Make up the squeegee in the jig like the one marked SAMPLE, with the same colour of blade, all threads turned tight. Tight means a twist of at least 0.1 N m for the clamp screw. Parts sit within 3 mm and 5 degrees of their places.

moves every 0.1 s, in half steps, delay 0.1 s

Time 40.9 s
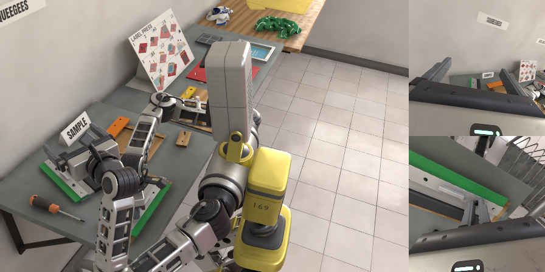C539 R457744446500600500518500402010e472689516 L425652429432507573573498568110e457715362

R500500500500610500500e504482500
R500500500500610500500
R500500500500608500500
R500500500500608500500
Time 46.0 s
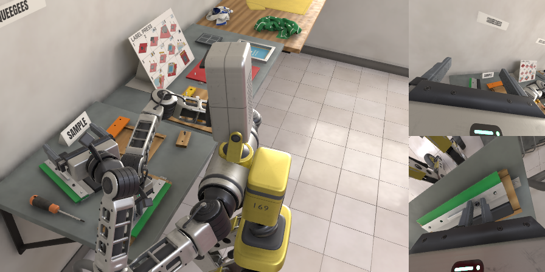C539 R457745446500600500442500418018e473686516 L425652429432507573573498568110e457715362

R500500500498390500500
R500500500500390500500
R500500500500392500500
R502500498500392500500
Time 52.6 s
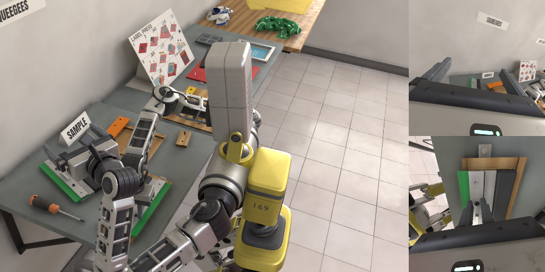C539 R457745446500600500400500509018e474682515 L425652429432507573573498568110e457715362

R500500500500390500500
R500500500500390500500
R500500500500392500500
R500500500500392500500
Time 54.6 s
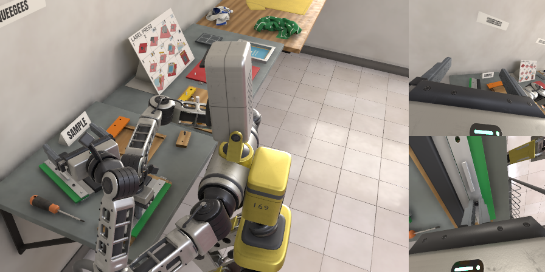C539 R457745446501600500590500456010e471692516 L425652429432507573573498568110e457715362

R500500500500588500500
R500500500500604500500
R500500500500608500500
R500500500500608500500
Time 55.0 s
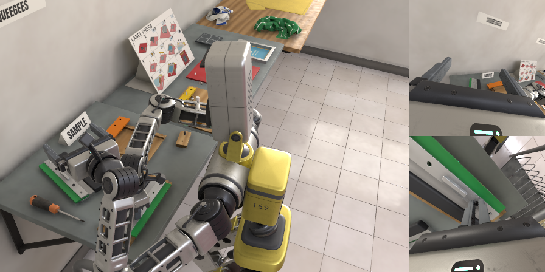C539 R457745446500600500545500411010e472691516 L425652429432507573573498568110e457715362

R500500500500608500500
R500500500500608500500e504480500
R500500500500608500500
R500500500500608500500
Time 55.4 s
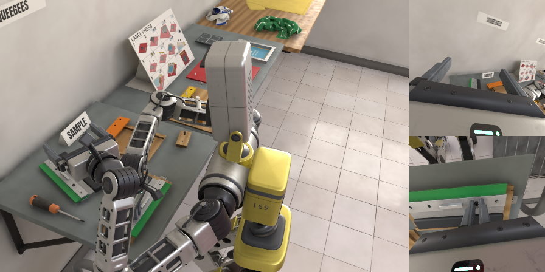C539 R457745446500600500464500407010e472688516 L425652429432507573573498568110e457715362

R500500500500608500500
R500500500500608500500
R500500500500608500500
R500500500500610498500
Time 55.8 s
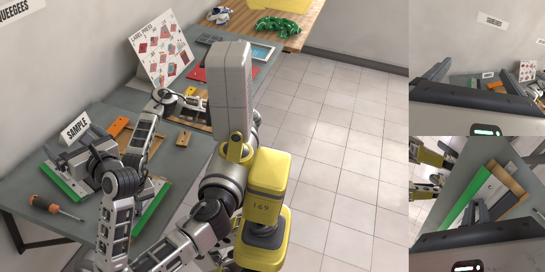C539 R457745446500600500407500464010e473685516 L425652429432507573573498568110e457715362

R500500500500610498500
R500500500500608500500
R500498500502608500500e509474493
R500498500500608500500
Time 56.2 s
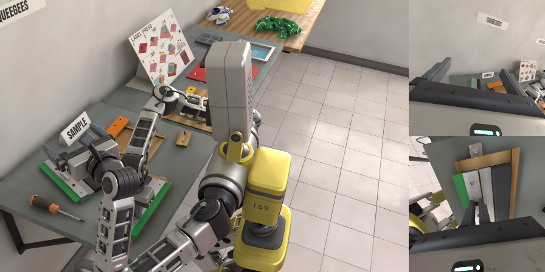C539 R457745446500600499411500545010e474681516 L425652429432507573573498568110e457715362

R500498500500608500500
R500498500500608500500
R500498500500608500500
R500498500500608500500
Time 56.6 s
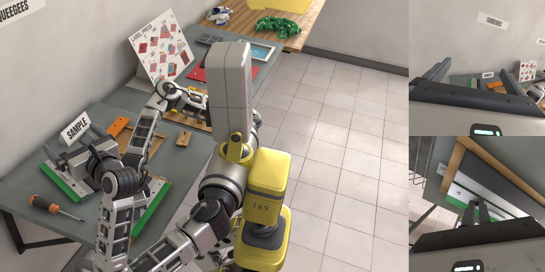C539 R457745446500600500473500596010e476676514 L425652429432507573573498568110e457715362

R500498500500608500500
R500498500500608500500
R500498500500608500500
R500498500500608500500
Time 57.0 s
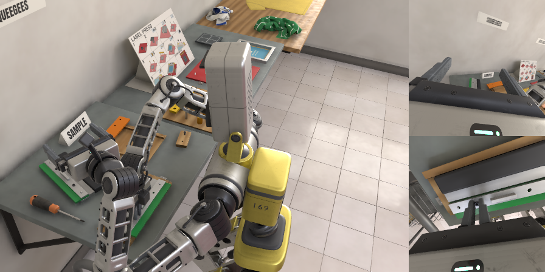C539 R457745446500600500553500585010e478671512 L425652429432507573573498568110e457715362

R500498500500610500500e518468482
R500498500500610500500
R500498500500600500510
R500498500500562500508
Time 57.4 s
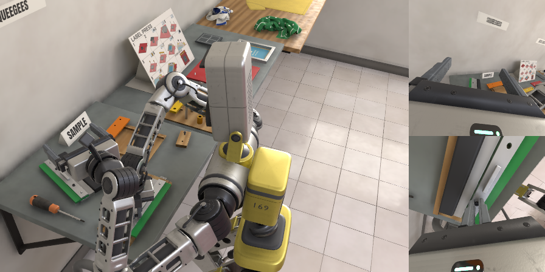C539 R457745446500600500598500518010e482664508 L425652429432507573573498568110e457715362

hold
hold
R500498500500500500500
hold
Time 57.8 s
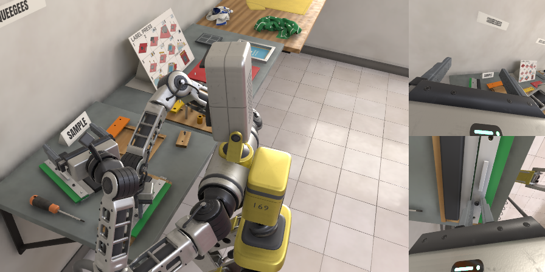C539 R457745446500600500600500500018e483662507 L425652429432507573573498568110e457715362

hold
hold
R500500500500454500500
R500500500500408500500
R500502500500392500500
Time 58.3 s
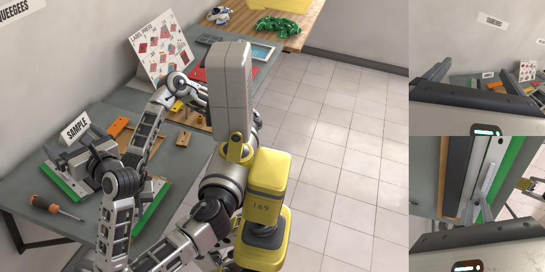C539 R457745446500600500597500524018e483663508 L425652429432507573573498568110e457715362

R500502500500392500500
R500500500500392500500
R500500500500392500500
R500500500500392500500
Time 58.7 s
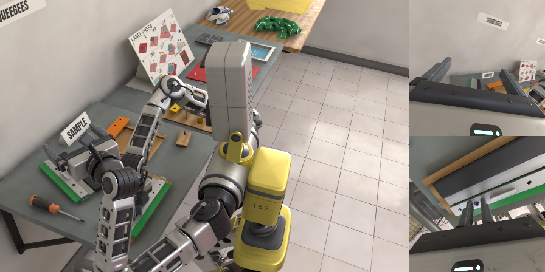C539 R457745446500600500547500588018e479670511 L425652429432507573573498568110e457715362

R500500500498392500500
R500500500498392500500
R500500500500392500500
R500500500500392502500
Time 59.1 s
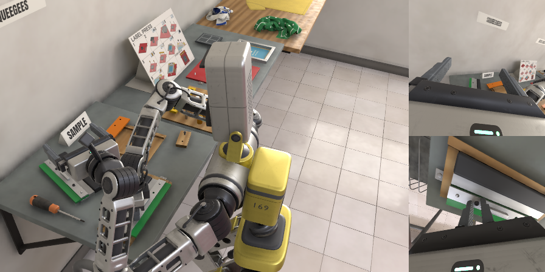C539 R457745446500600499467501594018e476676514 L425652429432507573573498568110e457715362

R500500500500392502500
R500500500500392500500
R500500500500392500500
R500500500500392500500
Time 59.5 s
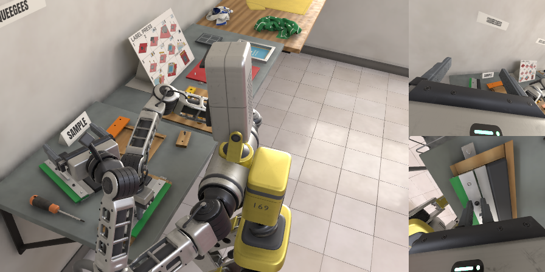C539 R457745446500600500408500539018e474681515 L425652429432507573573498568110e457715362

R500500500500392500500
R500500500500392500500
R500500500500392500500
R500500500500390500500
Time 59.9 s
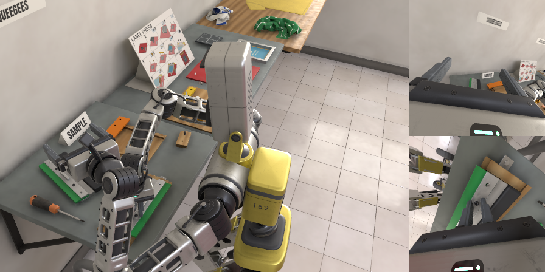C539 R457745446500600500409500458018e473685516 L425652429432507573573498568110e457715362

R500502500500390500500
R500502500500392500500
R500500500500392500500
R500500500500392500500
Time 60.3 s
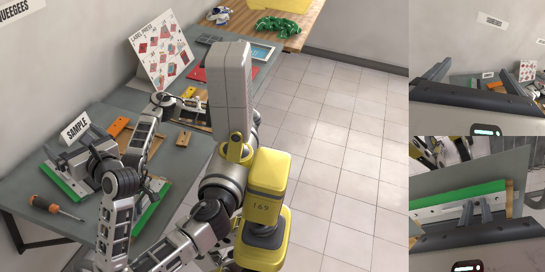C539 R457745446500600500471500404018e472689516 L425652429432507573573498568110e457715362

R500500500500392500500
R500500500500392502500
R500500500500392500500
R500500500500392500500
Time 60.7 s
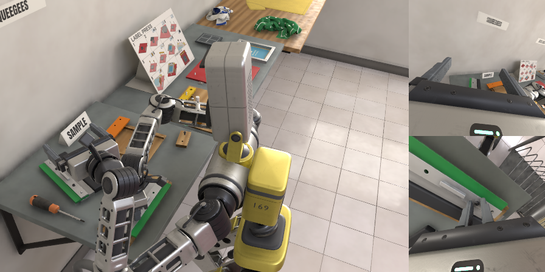C539 R457745446500600500551500414018e472691517 L425652429432507573573498568110e457715362

R500500498500400500500
R500500500500438500500
R502500500500478500500
hold
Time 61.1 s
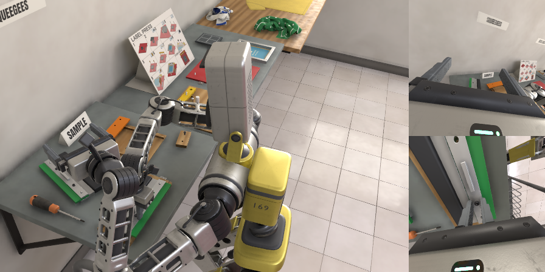C539 R457745446500600500590500457018e471693516 L425652429432507573573498568110e457715362

R500500500500500500482
hold
hold
hold
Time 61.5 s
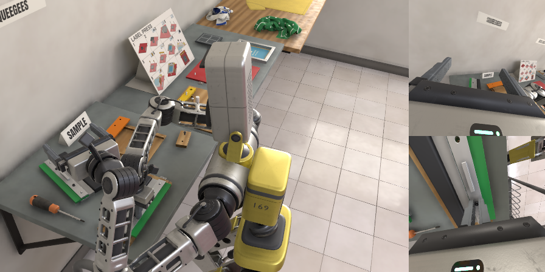C539 R457745446500600500590500457010e471693516 L425652429432507573573498568110e457715362

R500500500500508500500
R500500500500548500500
R500500500500588500500e502486500
R500500500500604500500
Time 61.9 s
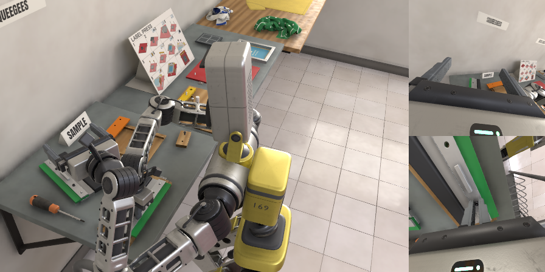C539 R457745446500600500577500436010e471693517 L425652429432507573573498568110e457715362

R500500500500608500500
R500500500500608500500
R500500500500608500500
R500500500500608500500
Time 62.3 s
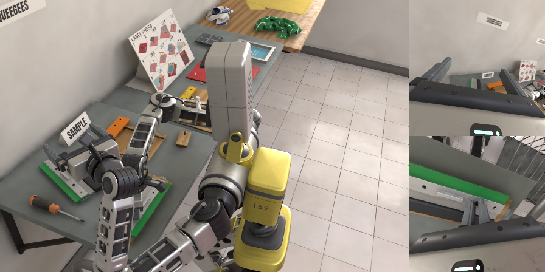C539 R457745446500600500505500400010e472690516 L425652429432507573573498568110e457715362

R500500500500608500500
R500500500500608500500
R500500500500608498500
R500500500500608498500e504482498
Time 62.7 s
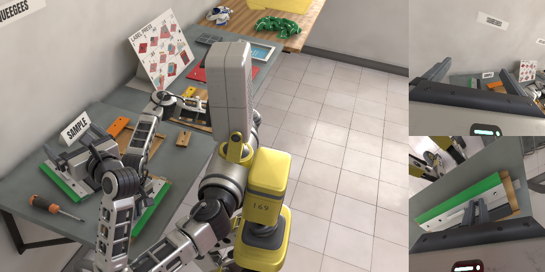C539 R457745446500600500429500429010e472687516 L425652429432507573573498568110e457715362

R500500500500608500500
R500500500500610500500
R500500500500610500500
R500500500500608500500
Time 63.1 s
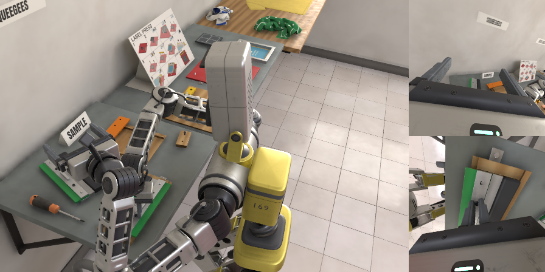C539 R457745446500600499400500505010e473684516 L425652429432507573573498568110e457715362

R500500500502608500500
R500500500502608500500
R500500500500608500500e509474495
R500500500500608500500
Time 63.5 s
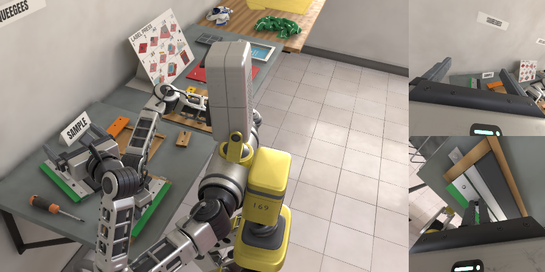C539 R457745446500600500437500577010e474680515 L425652429432507573573498568110e457715362

R500500500500608500500
R500498500500608500500
R500498500500608500500
R500498500500608500500
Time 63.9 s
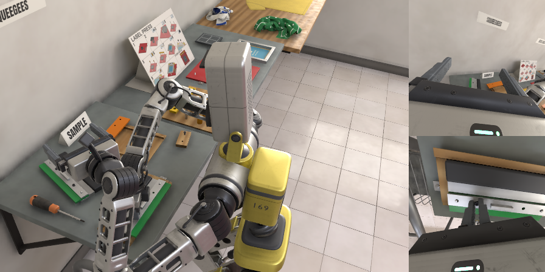C539 R457745446500600500514500599010e477674513 L425652429432507573573498568110e457715362

R500498500500608500500
R500498500500608500500
R500498500500608500500
R500498500500608498500
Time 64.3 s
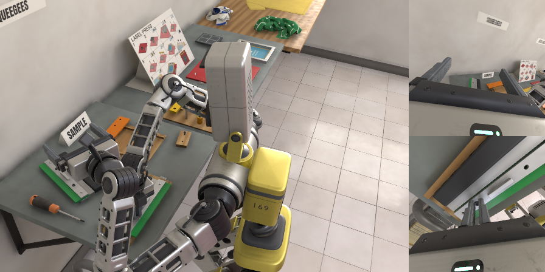C539 R457745446500600500583500556010e479668511 L425652429432507573573498568110e457715362

R500498500500602498510
R500498500500562500509
R500500500500520500500
hold
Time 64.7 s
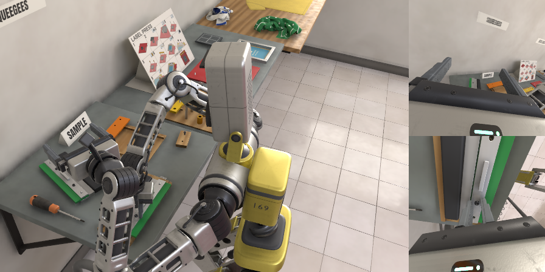C539 R457745446500600499600500500019e482663508 L425652429432507573573498568110e457715362

hold
hold
R500500500500454500500
R500500502500408500500
R498500502500394502500
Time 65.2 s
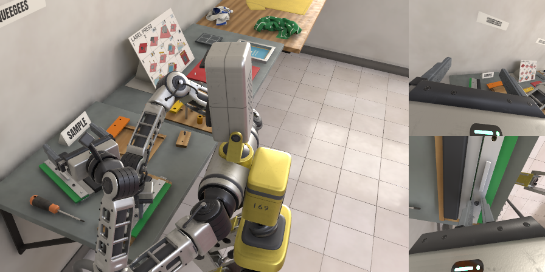C539 R457745445500600499599500515019e482665509 L425652429432507573573498568110e457715362

R500500500500392502500
R500500498500390500500
R500500500500392500500
R500500502500392500500
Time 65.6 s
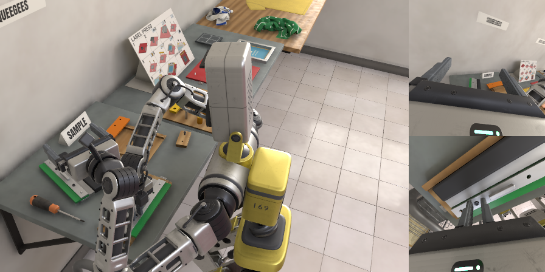C539 R457745446500600499556500583019e478671512 L425652429432507573573498568110e457715362

R500500500500392500500
R500500498500392502500
R500500500500392502500
R500500500500392500500
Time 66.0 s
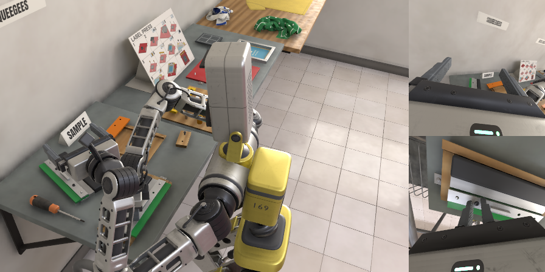C539 R457745446500600500476500597019e476677514 L425652429432507573573498568110e457715362

R500500500500392500500
R500500500500392500500
R500500500500392500500
R500502500500392500500
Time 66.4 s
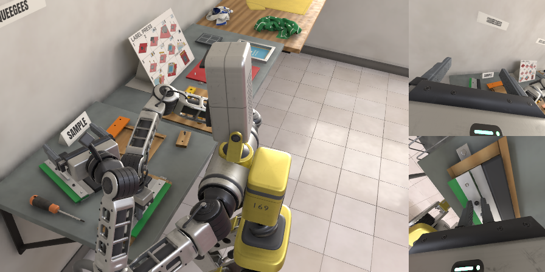C539 R457745446500600500412500548019e474681515 L425652429432507573573498568110e457715362

R500500500500392500500e498508502
R500500500500392500500
R500500500500392500500
R500500500500392500500
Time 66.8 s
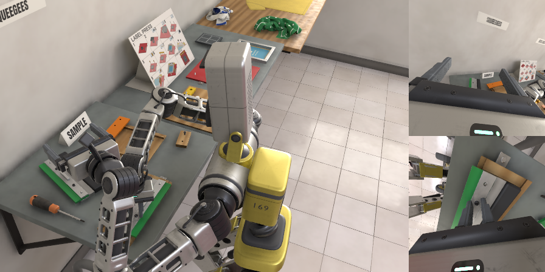C539 R457745446500600500405500467019e473684516 L425652429432507573573498568110e457715362

R500500500500392500500
R500500500500392500500
R500500500500392500500
R500500500500392500500
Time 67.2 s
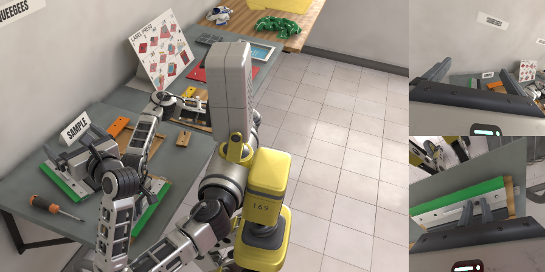C539 R457745446500600500460500408019e472688516 L425652429432507573573498568110e457715362

R500500500500390500500
R500500500500390500500
R500500500500392500500
R502500500500392500500
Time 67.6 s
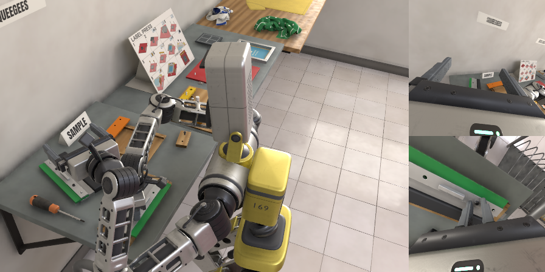C539 R457745446500600500542500409019e472691517 L425652429432507573573498568110e457715362

R500500500500400500500
R500500500500438500500
hold
hold
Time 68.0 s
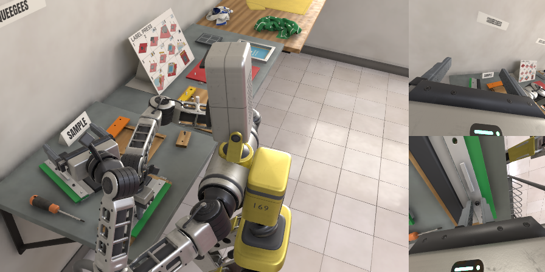C539 R457745446500600500590499456019e471693517 L425652429432507573573498568110e457715362

R500500500500500500481
hold
hold
hold
